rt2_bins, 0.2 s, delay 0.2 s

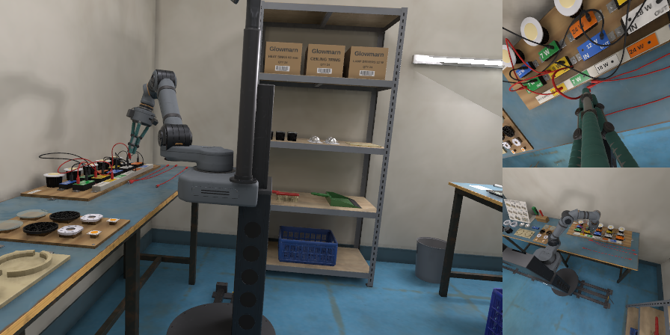R 505 -315 910, 23 21 -95, 24 -96 -16, 9. Base. Camera -139 1271 1124, 5 -99 -16, -100 -6 6

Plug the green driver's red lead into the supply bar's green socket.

0 132 130 111 135 120 127 255 128 128 128
